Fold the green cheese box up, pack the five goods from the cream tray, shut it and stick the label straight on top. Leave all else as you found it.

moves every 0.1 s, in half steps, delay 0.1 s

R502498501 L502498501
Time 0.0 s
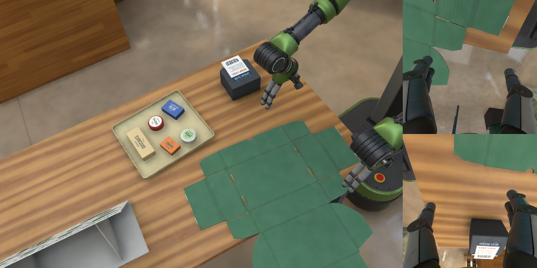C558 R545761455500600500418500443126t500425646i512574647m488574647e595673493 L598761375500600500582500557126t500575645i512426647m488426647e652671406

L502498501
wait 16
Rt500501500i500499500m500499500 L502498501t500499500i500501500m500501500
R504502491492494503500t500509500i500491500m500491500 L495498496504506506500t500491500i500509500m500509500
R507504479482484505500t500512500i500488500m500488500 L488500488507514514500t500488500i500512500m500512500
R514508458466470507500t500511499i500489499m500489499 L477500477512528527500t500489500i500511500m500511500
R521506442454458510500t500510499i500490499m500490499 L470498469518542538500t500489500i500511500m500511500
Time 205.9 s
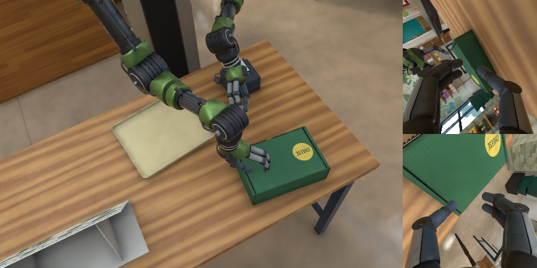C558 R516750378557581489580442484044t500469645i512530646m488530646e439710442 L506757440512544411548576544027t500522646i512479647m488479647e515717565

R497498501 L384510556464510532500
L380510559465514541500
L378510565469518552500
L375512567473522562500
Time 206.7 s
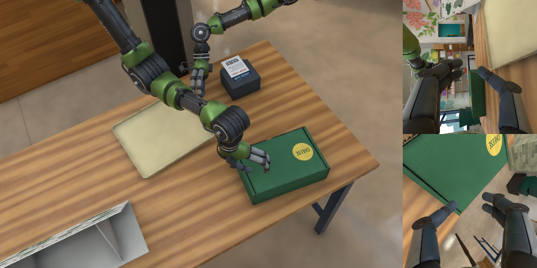C558 R516751378556582489580443484044t500469645i512530646m488530646e439709442 L469760458487511401508599510027t500522646i512479647m488479647e554713535

hold
hold
hold
hold
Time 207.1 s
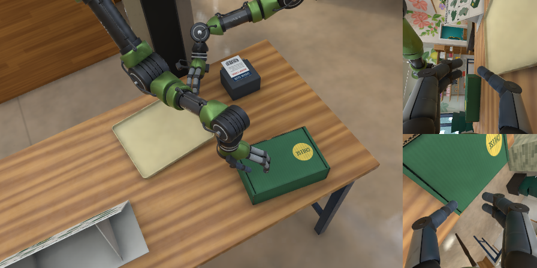C558 R516750378556582489580443484044t500469645i512530646m488530646e439709442 L466761460483509402501600509027t500522646i512479647m488479647e555713532

L497498501
R497500501e500492500 L497492501e500492504
Re500484500 L497482501e500482504
Re497474501 L497472501e498472504
Re497466501 L497464503e498462504
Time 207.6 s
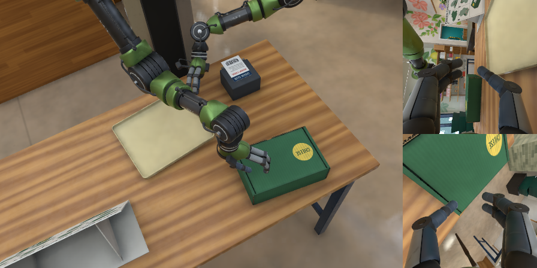C558 R516751378556582489580443484044t500469645i512530646m488530646e439708442 L466759460483509402501600509027t500522646i512479647m488479647e555712532

Re497460503 L497458503e499456502
Re497456501 L497454501e499452502
Re497456501 L497454501e500454504
R497498501e498458499 L497456501e500458504
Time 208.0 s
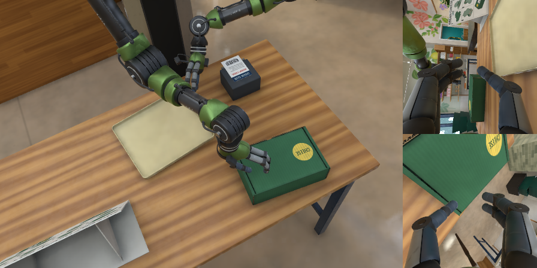C558 R516751378556582489580443484044t500469645i512530646m488530646e438702442 L466752460483509402501600509027t500522646i512479647m488479647e555705532

Re500466500 L497464501e500464504
L497474501e500474504
hold
hold
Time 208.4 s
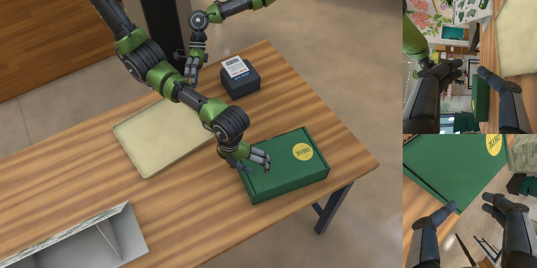C558 R516751378556582489580443484044t500469645i512530646m488530646e438696443 L466747460483509402501600509027t500522646i512479647m488479647e555699532

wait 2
R496496500
R494496499 L498498504 B500500501
R491498496 B499501503
R486498492500502500500 B498501505
R482498490 B498501506
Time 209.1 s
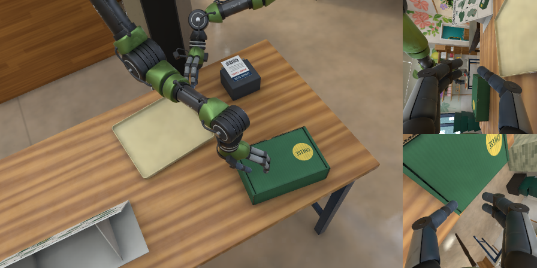C558 R516750378556582489580443485044t500469645i512530646m488530646e438696443 L466746460484509402501600509027t500522646i512479647m488479647e555698532

R478498486500504500500 B498502507
R475498482500504500500 B497502509
R470498478500506500500 B496502511
R467498477500506500500 B496502512
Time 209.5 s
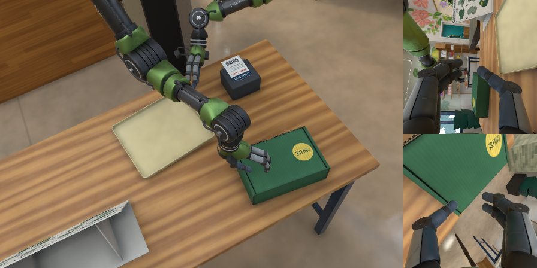C558 R517751378556582489581443485044t500469645i512530646m488530646e439696443 L468746462486509401501600509027t500522646i512479647m488479647e555698536

R461498474500506500500 B496503513
R460498472500508500500 B495503514
R455498467500508500500 B495504515
R452498466500508500500 B494504517
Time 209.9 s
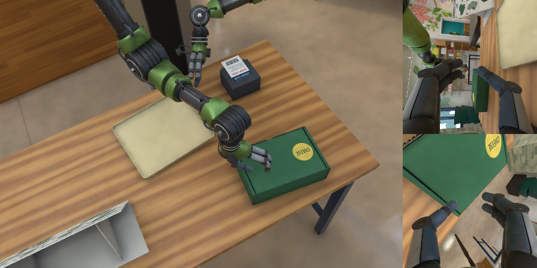C558 R517751379556582489581443485044t500469645i512530646m488530646e440697444 L470746465490509401500600509027t500522646i512479647m488479647e555698542

R449498462500508500500 B494504518
R445498461500510500500 B494504519
R442498457498510499500 B494504520
R440500457498510499500 B493504521
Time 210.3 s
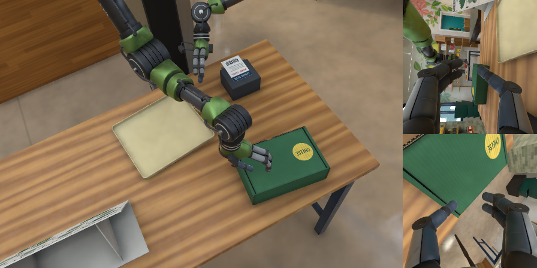C558 R518750379556582490581443485044t500469645i512530646m488530646e441698445 L474746469495509401500600509027t500522646i512479647m488479647e554698551

R438498453500512500500 B492505522
R436498452500512500500 B492505523
R434498451500512500500 B492505523
R432498451500512500500 B492505524
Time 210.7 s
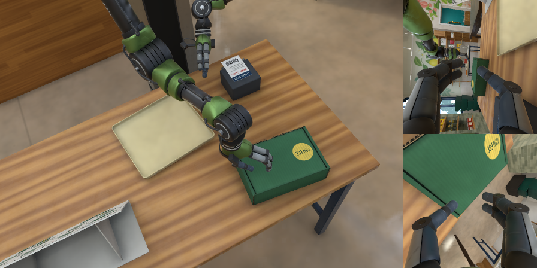C558 R518750379557582490581443485044t500469645i512530646m488530646e443699446 L478746475501509400500600509027t500522646i512479647m488479647e553698561

R429498447500512500500 B492506524
R429498447500512500500 B492505525
R429500447500512500500 B492505525
R427500446500514500500 B492505525
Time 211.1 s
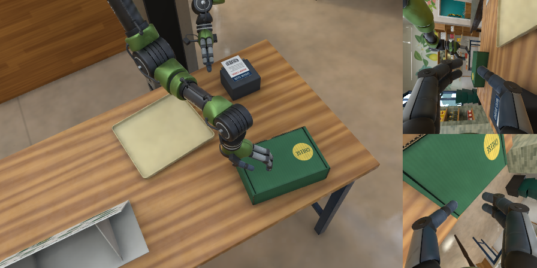C558 R519750379557582490581442486044t500469645i512530646m488530646e444699448 L482746482508509401499600509027t500522646i512479647m488479647e551698573

R426498446500514500500 B491506525
R428498445500514500500 B491506525
R427498446498512499500 B491506525
R429498447497512501500 B492505525
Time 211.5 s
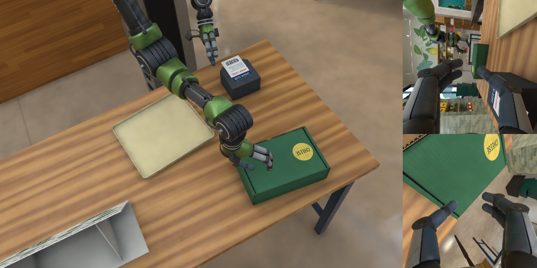C558 R519751380557582490580442485044t500469645i512530646m488530646e446700449 L486746489516509402498600508027t500522646i512479647m488479647e547698585

R428498445499512502500 B492505525
R430498445500514500500 B492505525
R430500445500514500500 B492505524
R432498451500512500500 B492505524
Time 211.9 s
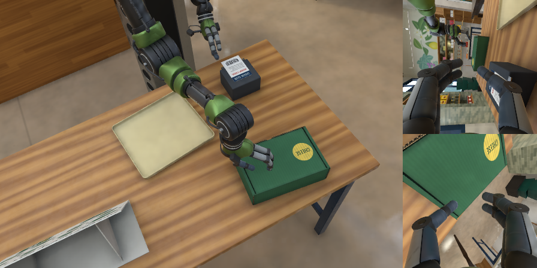C558 R519750380557582490581443486044t500469645i512530646m488530646e448700451 L489746496523509403498600508027t500522646i512479647m488479647e543698597

R434498451500512500500 B492505523
R436498452500512500500 B492505522
R438498453500512500500 B493505521
R439500454500510500500 B493505521
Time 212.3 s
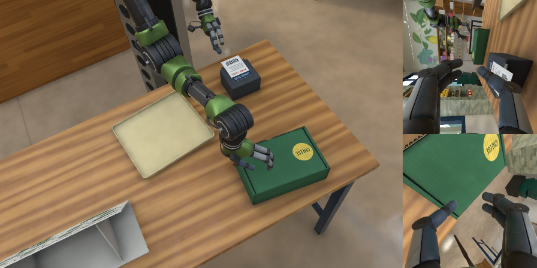C558 R519750380557582490580442485044t500469645i512530646m488530646e450700452 L491746503530509405497600508027t500522646i512479647m488479647e539698607

R443500455500510500500 B494504520
R446498459500510500500 B494504519
R450498461499510502500 B494504518
R452498464499508502500 B494504516
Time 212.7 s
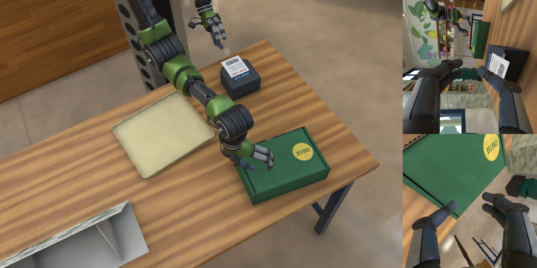C558 R519750380557582490580442485044t500469645i512530646m488530646e452700453 L493746509535509407497600508027t500522646i512479647m488479647e534698616

R455498467498508499500 B495503515
R459498469498508499500 B496503514
R463498471 B496502513
R467498475500506500500 B496502511
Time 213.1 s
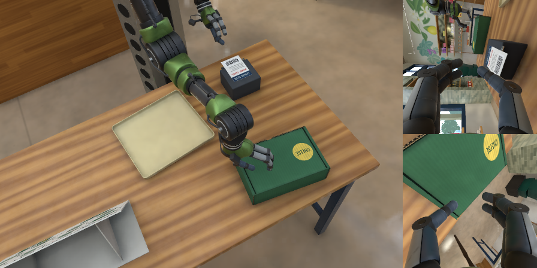C558 R519750380557582490580442486044t500469645i512530646m488530646e453700454 L494746514539509408496600508027t500522646i512479647m488479647e530698623

R470498478 B497502510
R473498482500506500500 B497502508
R479498484 B497502507
R483498488 B498502506
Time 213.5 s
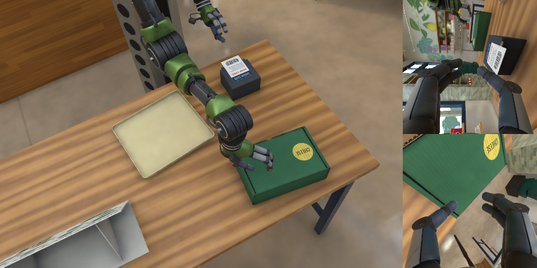C558 R519750379557582490580442486044t500469645i512530646m488530646e454700454 L495746517542509410496600508027t500522646i512479647m488479647e527698627

R486498492500502500500 B499501504
R492500494 B499500502
hold
hold
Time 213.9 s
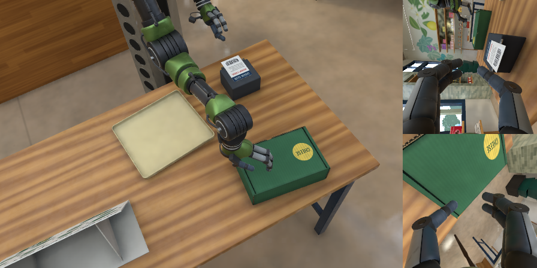C558 R518750379557582490581443485044t500469645i512530646m488530646e454699454 L495746519543509410496600508027t500522646i512479647m488479647e526698629

R497498501
hold
hold
R497498501 L499504502
R490498498 L498522499
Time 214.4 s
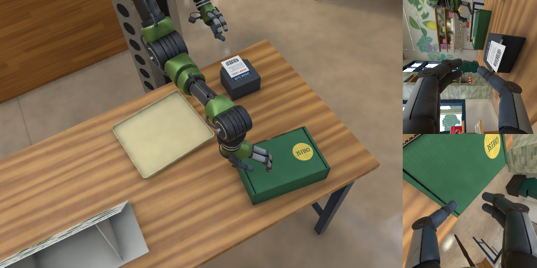C558 R518750379557582490580443485044t500469645i512530646m488530646e454699454 L495746519543509410496600508027t500522646i512479647m488479647e526698629

R483498495 L499548497
R477498492500502500500 L499582493500502500500
R475496491 L501602487
R474496489 L509596475
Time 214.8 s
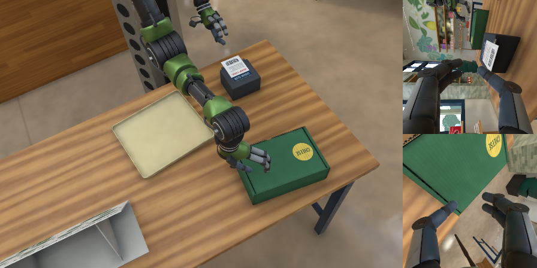C558 R516750378557582490580443485044t500469645i512530646m488530646e453700454 L495753518543508410496600507027t500522646i512479647m488479647e524700628

R476496490500502500500 L515572461500502500500
R484498493 L521542452
R490498498 L522520451
L518506458
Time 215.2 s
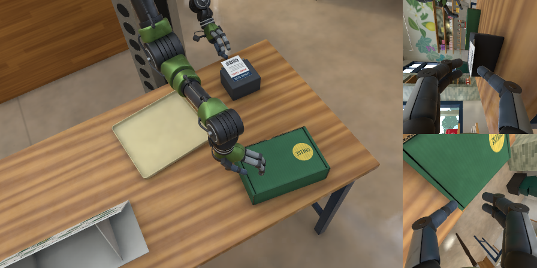C558 R513750376556582489580443484044t500469645i512530646m488530646e452700454 L497766512542508410496600507027t500522646i512479647m488479647e513704627

L514502467
L509498480
hold
hold
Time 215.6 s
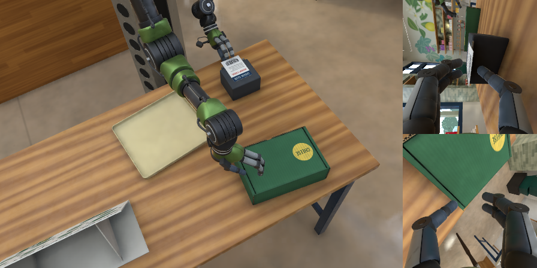C558 R512750376556582489580443484044t500469645i512530646m488530646e451700454 L500767506542508410496600507027t500522646i512479647m488479647e505706627

hold
hold
L499500502
hold
R500498504
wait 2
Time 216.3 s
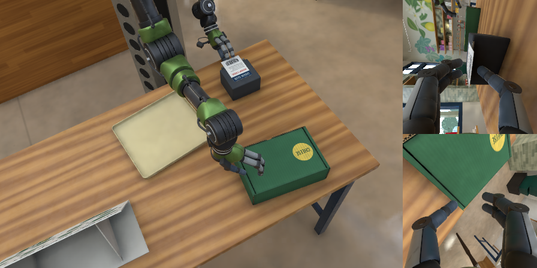C558 R512750376556582489580443484044t500469645i512530646m488530646e451700454 L500767506542508410496600508027t500522646i512479647m488479647e504706627

hold
Lt500495500i500505500m500504500
Lm500505500
Lt500495500i500505500m500505500
Lt500495500i500506500m500505500
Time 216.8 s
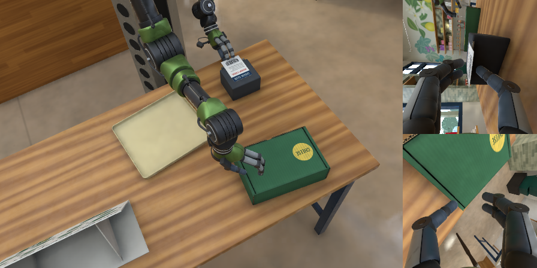C558 R512750376556582489580443484044t500469645i512530646m488530646e451700454 L500767506542508410496600508020t500519646i512482647m488481647e504706627

Lt500495500i500505500m500505500
Lt500495500i500506500m500505500
Lt500495500i500506500m500505500
Lt500495500i500506500m500505500
